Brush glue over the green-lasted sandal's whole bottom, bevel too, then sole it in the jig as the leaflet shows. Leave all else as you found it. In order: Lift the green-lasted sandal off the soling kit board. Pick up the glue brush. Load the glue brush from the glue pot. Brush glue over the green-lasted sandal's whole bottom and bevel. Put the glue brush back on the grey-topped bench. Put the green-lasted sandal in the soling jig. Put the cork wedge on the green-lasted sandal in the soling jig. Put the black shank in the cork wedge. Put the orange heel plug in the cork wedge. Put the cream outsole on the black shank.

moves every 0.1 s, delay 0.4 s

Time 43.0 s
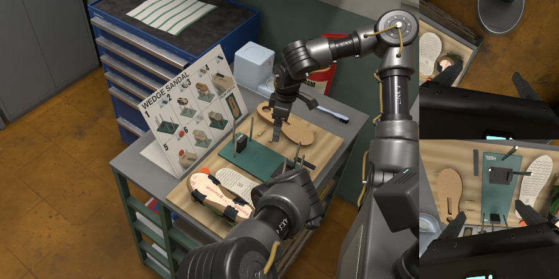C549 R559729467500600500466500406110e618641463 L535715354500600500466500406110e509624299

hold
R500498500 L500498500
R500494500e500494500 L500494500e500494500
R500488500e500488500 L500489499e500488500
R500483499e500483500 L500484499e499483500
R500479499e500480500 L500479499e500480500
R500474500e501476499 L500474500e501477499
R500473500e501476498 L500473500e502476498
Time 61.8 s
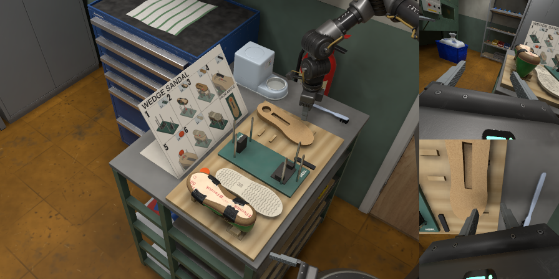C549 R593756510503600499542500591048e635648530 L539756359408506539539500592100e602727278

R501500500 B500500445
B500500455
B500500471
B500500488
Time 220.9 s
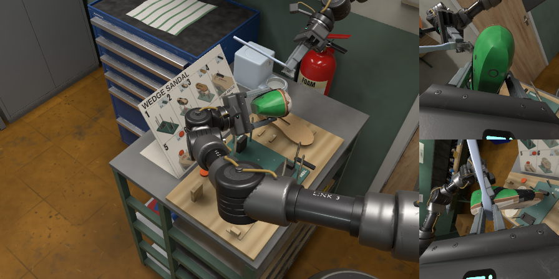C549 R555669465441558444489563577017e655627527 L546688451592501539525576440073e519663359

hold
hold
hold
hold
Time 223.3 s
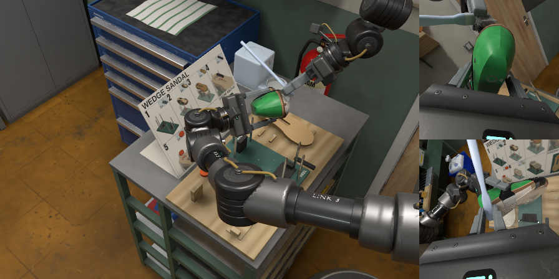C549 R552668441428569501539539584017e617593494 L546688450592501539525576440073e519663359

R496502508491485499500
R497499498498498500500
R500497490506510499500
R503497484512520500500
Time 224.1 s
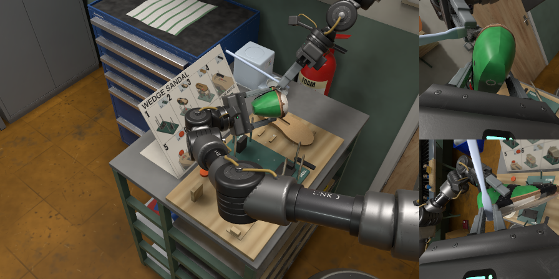C549 R549669446438575477525546585017e625604508 L546689451592501539525576440073e519663359

R499501507496493496500e514511523
R497503515489483493500
R496503519485478494500
R498502518486479498500
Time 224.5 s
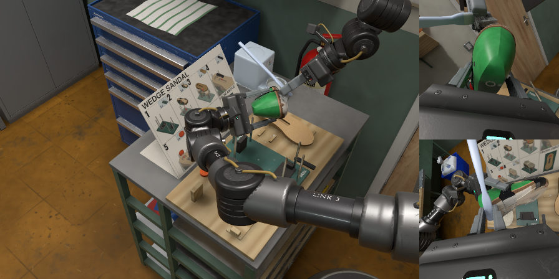C549 R550668440432573507546535582017e613590488 L546688450592501539525576440073e519663359

R500500513489483501500
R503497507493489502500
R505495506496493503500
R504500510495493504500
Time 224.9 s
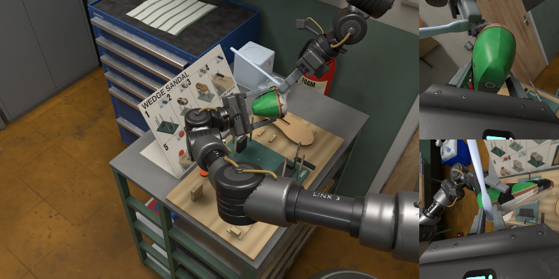C549 R549669447440578480530544585017e627606511 L546689451592501539525576440073e519663359

R503507517493491504500
R504514528493492504500
R505519536495494505500
R507521538497497504500
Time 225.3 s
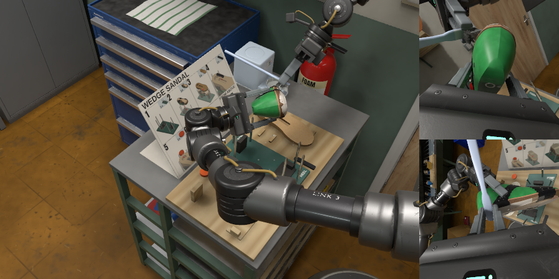C549 R550668450442573464515553584017e637615519 L546688450592501539525576440073e519663359

R508520537e527516510
R507517537499499502500e523514507
R506516538498497504500e524515507
R505514532496497504500
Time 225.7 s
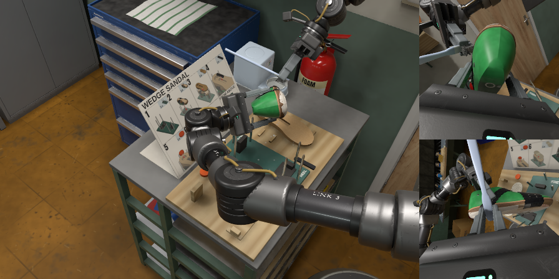C549 R551675463443566452503561580017e649627526 L546689451592501539525576440073e519663359

R504510523496497504500
R502505511
R501501502
hold
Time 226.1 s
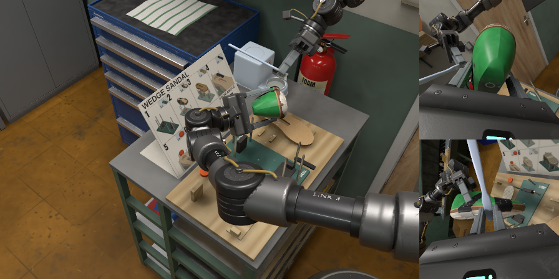C549 R554682479441562448498563578017e658633528 L546688450592501539525576440073e519663359

hold
hold
hold
hold
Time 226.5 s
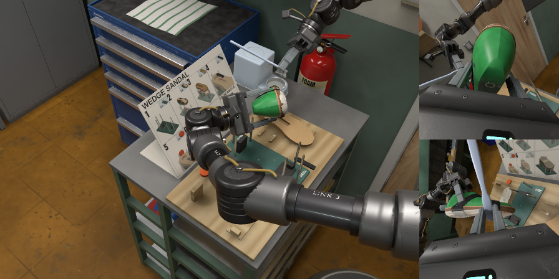C549 R555685484441559445494565576017e659635529 L546689451592501539525576440073e519663359

hold
R500499499
hold
hold
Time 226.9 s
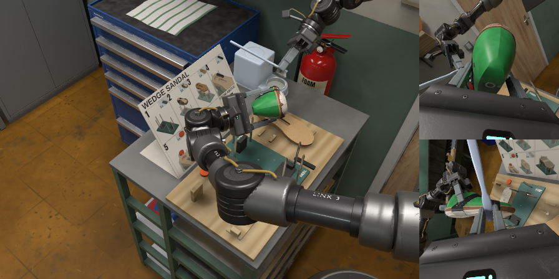C549 R555685484441559445494565576017e659635529 L546689451592501539525576440073e519663359

hold
hold
hold
hold
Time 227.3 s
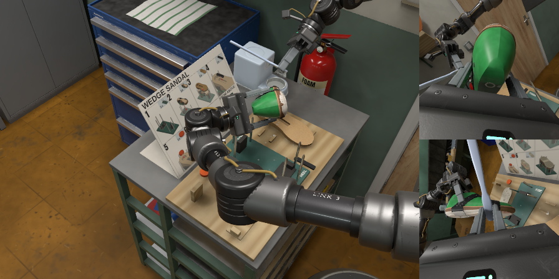C549 R555684484441559445494565576017e659635529 L546689450592501539525576440073e519663359

hold
hold
hold
hold
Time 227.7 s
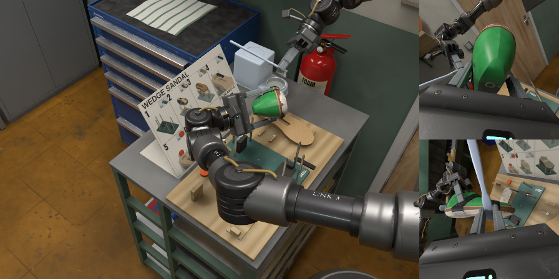C549 R555684484441559445494565576017e659635529 L546689451592501539525576440073e519663359

R497508499495497503500
R494517498490494506500
R494521500487494508500
R496519501488495509500
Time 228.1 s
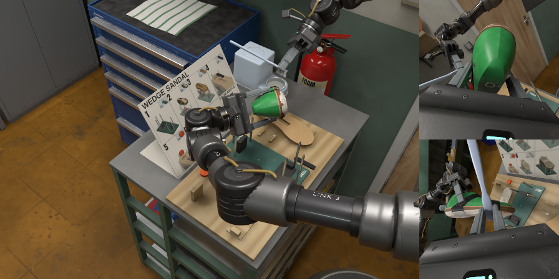C549 R555684484441559445494565576017e659635529 L546689451592501539525576440073e519663359

R498512499492498507500
R498505496497500503500
R496499491502500498500
R494496487504501494500
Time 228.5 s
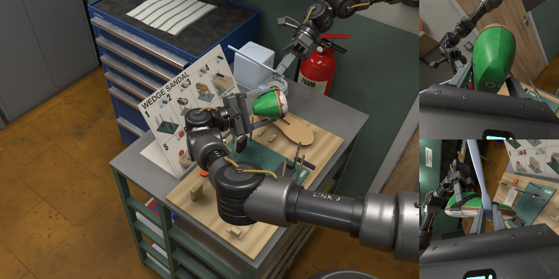C549 R552691483441545433483574565017e658646529 L546689451592501539525576440073e519663359

R494491484506502491500
R495486482508503490500
R497485480508504492500
R498486480506503495500
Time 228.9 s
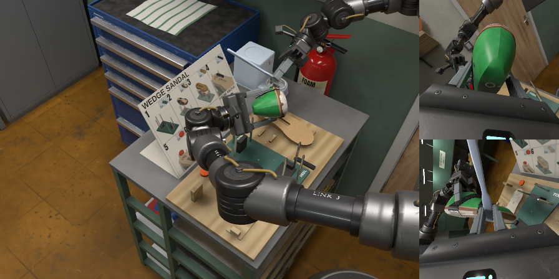C549 R551693482440541431480576562017e657648528 L546688451592501539525576440073e519663359

R499489483504501498500
R500493489
R500499498
R500504507498499502500
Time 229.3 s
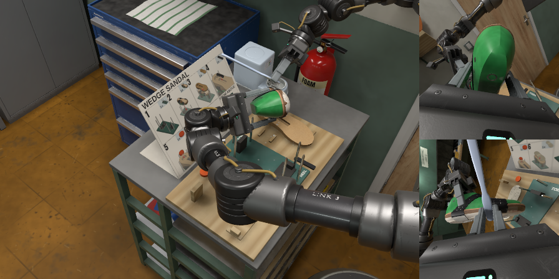C549 R549688474443556439494570571017e650638527 L546689451592501539525576440073e519663359

R500509514496497504500e506507502
R500512518495495505500e504511502
R500514519493494508500 L501498500
R500515518491493511500
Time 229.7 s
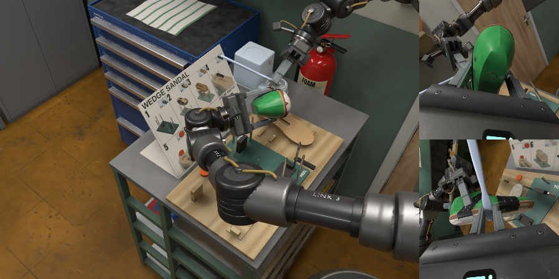C549 R548686471444558441494569572017e650638527 L546689450592501539525576440073e519663359

R501515514492495511500
R500509509494497509500
R499501501499499502500
R499494493503501497500
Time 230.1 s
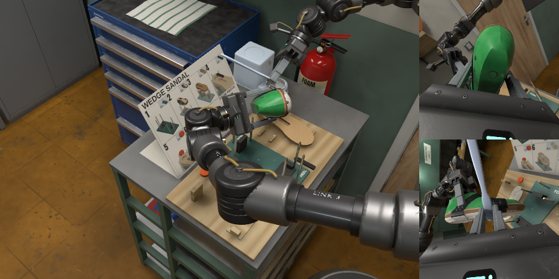C549 R548690477444549433484573566017e651642527 L546688451592501539525576440073e519663359

R498487486507503493500
R499485482508504491500
R499484480508503492500
R500486480506502495500
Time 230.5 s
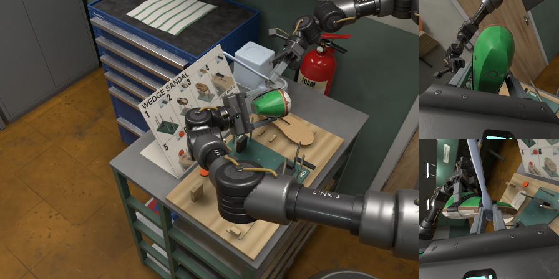C549 R548694481443538427474576560017e652648527 L546689451592501539525576440073e519663359

R500489484504502497500
R501493490
R500499498500499501500
R500504506498498502500
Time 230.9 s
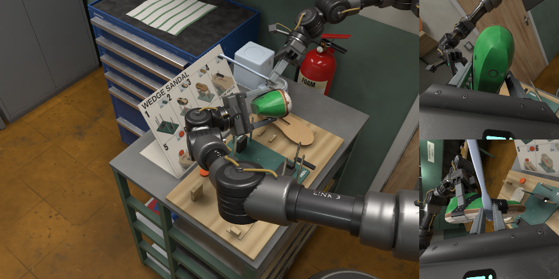C549 R547688474445551434485571569017e649640527 L546688451592501539525576440073e519663359

R499509513496497503500
R498512518495495505500
R497515519493493509500
R498516517491493511500
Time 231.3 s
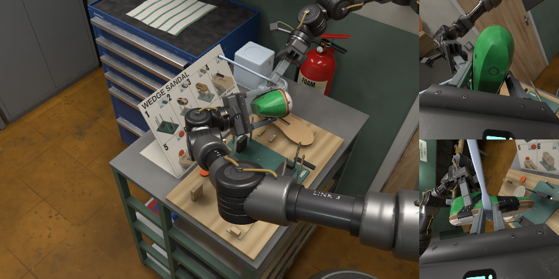C549 R547687471445553436485570570017e648639527 L546688450592501539525576440073e519663359

R499514513491495510500
R499509509494497508500
R499501501499499502500
R500493492503501496500
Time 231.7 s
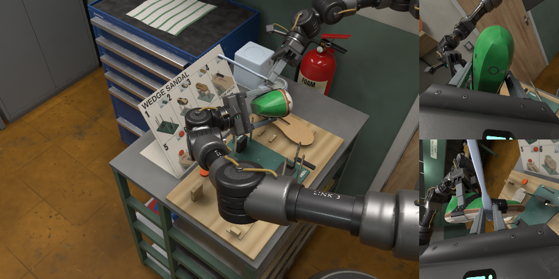C549 R546692478446542427473574562017e648648526 L546688451592501539525576440073e519663359

R500487485507503492500
R501484482509504491500
R502484480508504493500
R502485480506503496500e498480501
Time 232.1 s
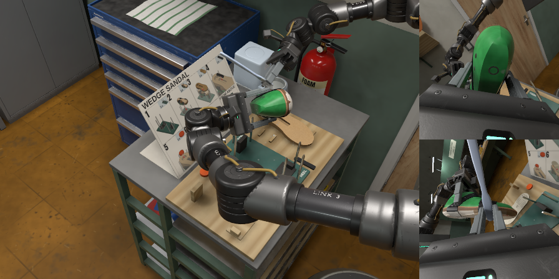C549 R545695481446533422466575556017e648650526 L546689451592501539525576440073e519663359

R504486485504502498500
R506487490502502498500
R507489497501502498500
R507493503
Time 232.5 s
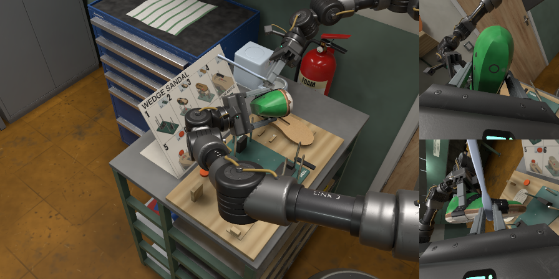C549 R546689473447547430477572566017e647641526 L546689450592501539525576440073e519663359

R505500513
R502508524500499502500
R502517535497496506500
R504522542494494509500
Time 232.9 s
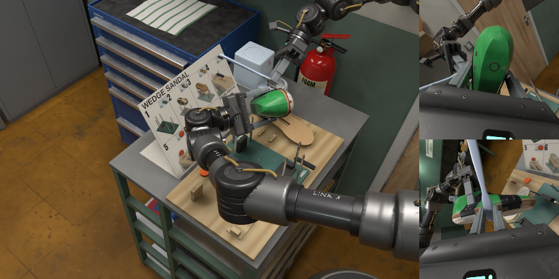C549 R548684470446551433481570569017e649638527 L546688451592501539525576440073e519663359

R505524538492494511500
R505520527493495511500
R504512513496497507500
R501503503
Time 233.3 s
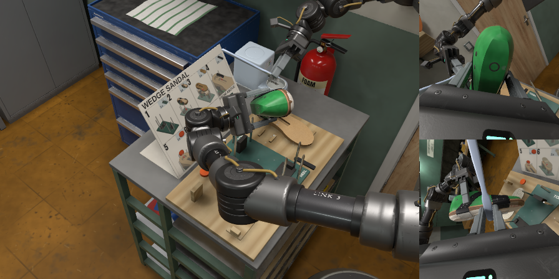C549 R549689482446546429475571566017e652643528 L546688450592501539525576440073e519663359

hold
hold
hold
hold
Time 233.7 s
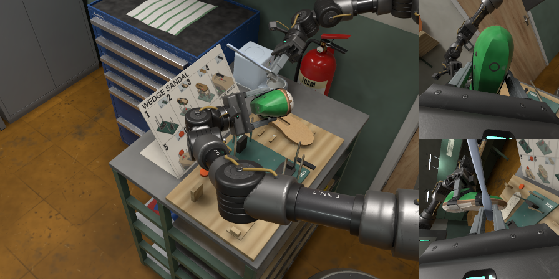C549 R550696492446533423462572558017e652650527 L546689451592501539525576440073e519663359

hold
hold
R501499499
hold
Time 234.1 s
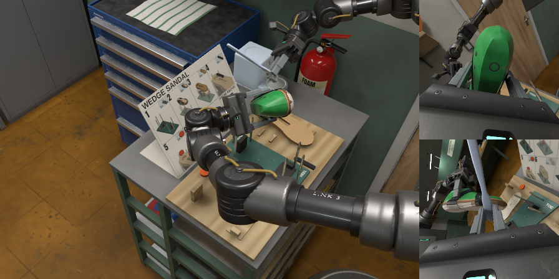C549 R550696492446534423462572558017e652650527 L546688451592501539525576440073e519663359

hold
hold
hold
hold
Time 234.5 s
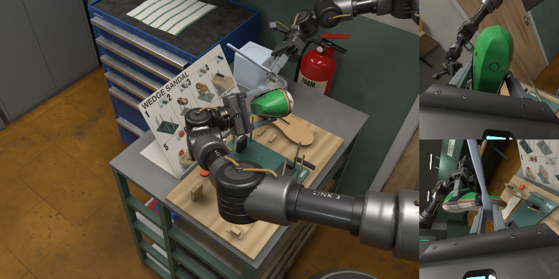C549 R550696492446534423462572558017e652650527 L546688451592501539525576440073e519663359

hold
hold
hold
hold
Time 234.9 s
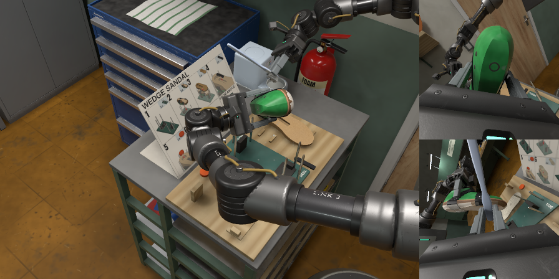C549 R550696492446534423462572558017e652650527 L546688451592501539525576440073e519663359

R502505508503500500500 L502498499
R505512517508500500500 L503497498
R508521529514500500500 L503497497
R510527539519500500500 L504497497
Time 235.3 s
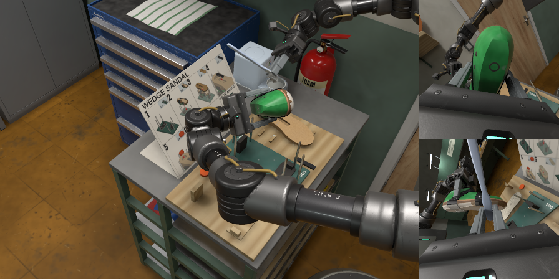C549 R550696492446534423462572558017e652650527 L546688451592501539525576440073e519663359

R512530546522500500500 L505497497500499500500
R514532549523500500500 L506496496
R515533550524500500500 L509495493500499499500
R515532550524500500500 L512494492499498499500
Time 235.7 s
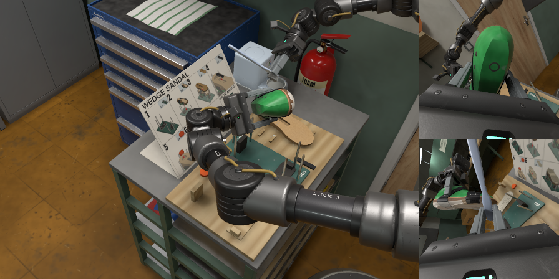C549 R553702501446544429462563568017e651646527 L547688450592501539525576440073e518662358

R516531550524500500500 L514493491499498499500
R516530549523500500500 L514492489500498499500
R517530550523500500500 L515492489500498499500
R518530550523500500500e503510501 L515491490499498499500
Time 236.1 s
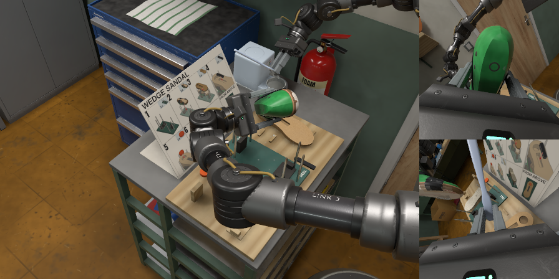C549 R558716522446565447461537585017e650642527 L550687448591501541526575440073e516660354

R519530549523500500500e505515501 L515491490499498499500e493488487
R518531545521500500500 L516492489499498499500
R513534535516500500500 L515491489499498499500
R507538523510500500500 L515492490499498499500
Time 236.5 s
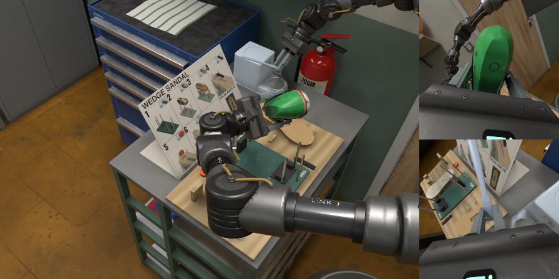C549 R565729544446579471461507592017e650644527 L556684444590501544529574440073e513656347

R503540513 L515492490500498499500
R500539505 L515493489500498499500
R499536501 L515492489499498499500
R500532500 L515492490499498499500
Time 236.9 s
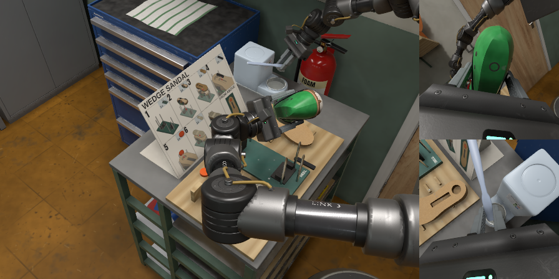C549 R571743561446584492460483590017e649653526 L563681440588501547532572439073e512651342

R501526499 L513493491499498499500
R500518499 L509495493
R499509499 L505496496
L502498498501500500500
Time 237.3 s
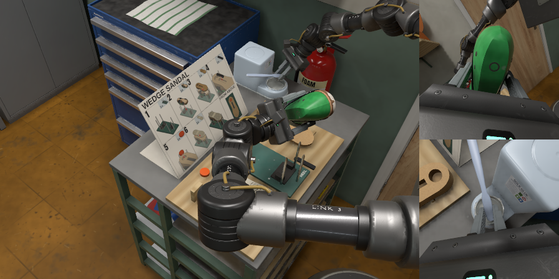C549 R571759564446584494460481590017e642667521 L569678436586501550535571439073e510649337

hold
hold
hold
hold
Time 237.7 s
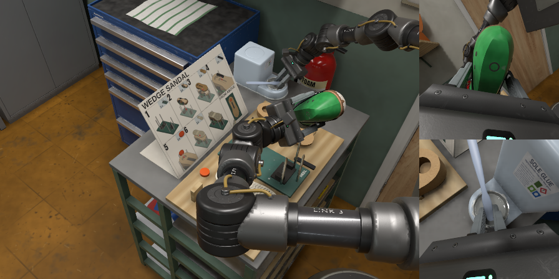C549 R571765564446584494460481590017e640673518 L573677434586501552536570438073e510648335

R501497500
R501495500
R500493500
R500491499
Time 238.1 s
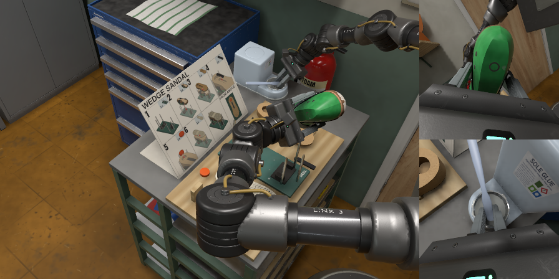C549 R571765563446584494460481590017e640673518 L573677434586501552536570439073e510648335

R500491499
R500492500
R500493500
R501494500
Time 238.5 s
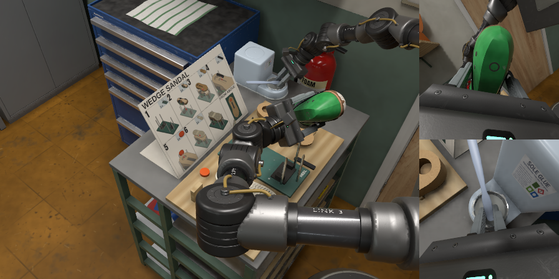C549 R571764564446584494460481590017e642670520 L573677434586501552536570439073e510648335

R501495500
R500496499
R500497499
hold
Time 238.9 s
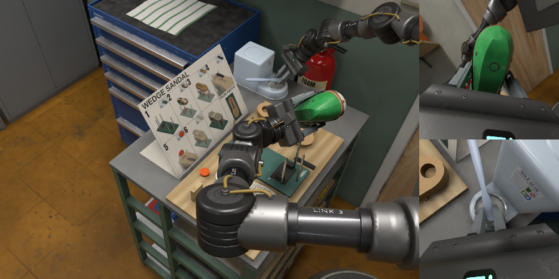C549 R571760564446584494460481590017e643667521 L573677434586501552536570439073e510648335

hold
R500500500
hold
hold
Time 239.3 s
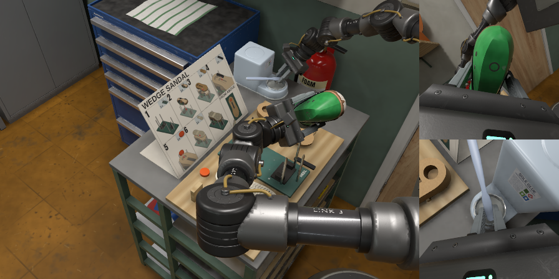C549 R572759564446584494460481590017e643666522 L573677434586501552536570439073e510648335

hold
R500490499
R500479498
R501465497
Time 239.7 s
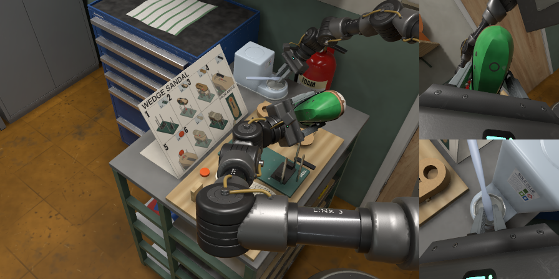C549 R571759564446584494460481590017e643666522 L573677434586501552536570439073e510648335

R502456492499500500500
R501453481495499499500
R499457468489498499500
R496464457484498498500
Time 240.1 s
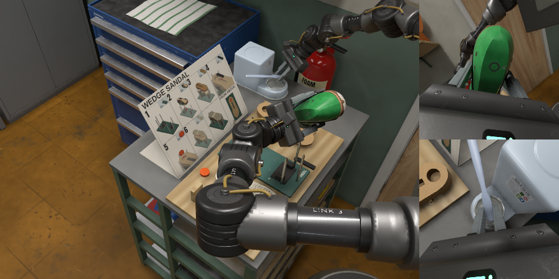C549 R571754563446584494460481590017e647659525 L573677434586501552536570439073e510648335

R494468451481498498500
R494471449480497498500
R495471448480497498500
R496470448480497499500
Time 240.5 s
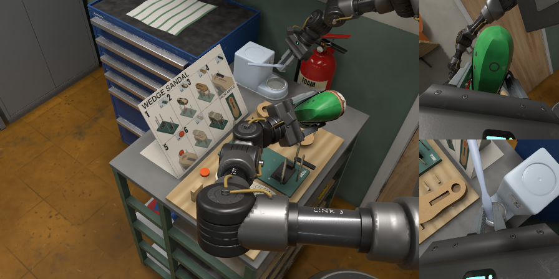C549 R571735554446583485459490591017e654645528 L573677434586501552536570439073e510648335

R496470449480497499500
R497470448480497498500
R498469449480497498500
R499469450481497498500
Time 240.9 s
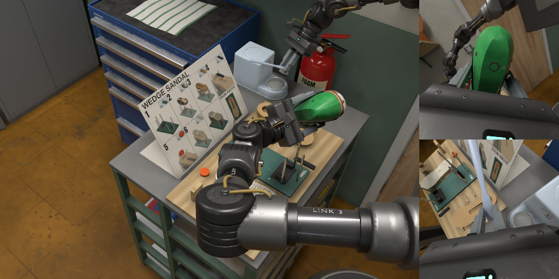C549 R569723533450577462457516589017e657640529 L573677434586501552536570439073e510648335

R499469449481497498500
R500468449481497499500
R501467450481498499500
R501468452482498499500
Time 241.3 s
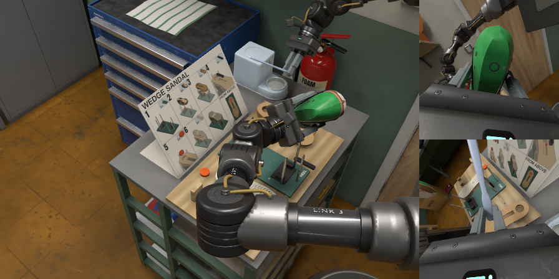C549 R568710511453565440454540579017e659640529 L573677434586501552536570439073e510648335

R501469454482497499500e504509500
R500474459484498499500
R499479464486498500500
R496488468489498501500
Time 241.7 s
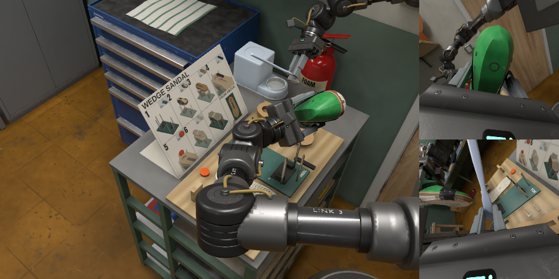C549 R568697490457548423453561564017e662643529 L573677434586501552536570439073e510648335

R493495472491497502500
R493499478493498502500
R494501485495499501500
R496503490
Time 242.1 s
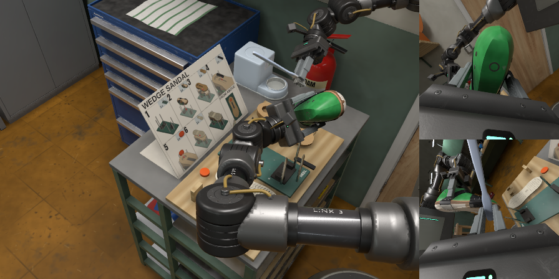C549 R568687474460531414452573548017e662648529 L573677434586501552536570439073e510648335

R496504492498499502500
R492509494493495508500
R485517497486491515500
R480523497478491521500
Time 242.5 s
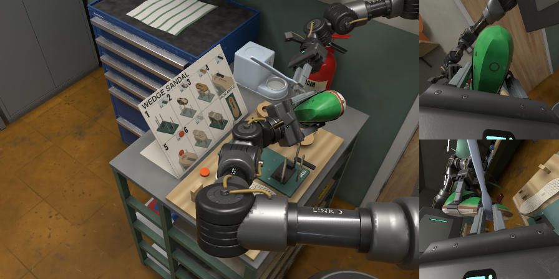C549 R565687465462522410450576540017e658652528 L572677434586501552536570439073e510648335

R479527497473493525500
R484525495475497522500
R490518493481499515500
R495502494495498505500
